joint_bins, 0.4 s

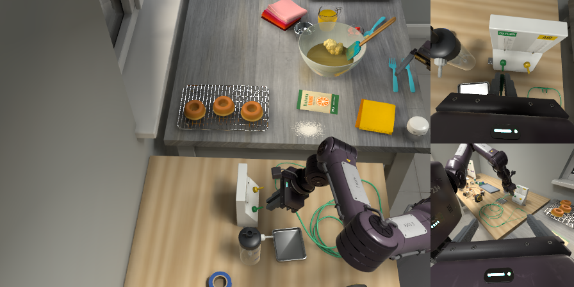R joints 56 63 -25 120 -60 48 -113, 390 -80 261, -12 95 -30, 98 16 11, 110. L joints -2 125 6 132 -72 -6 8, 417 428 93, 36 42 -83, 75 -66 -1, 9. Torso joints 569. Camera -109 916 1324, 51 -32 -80, -59 -80 -6

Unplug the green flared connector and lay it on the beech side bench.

128 128 128 128 128 128 128 255 109 132 135 137 133 112 147 0 128
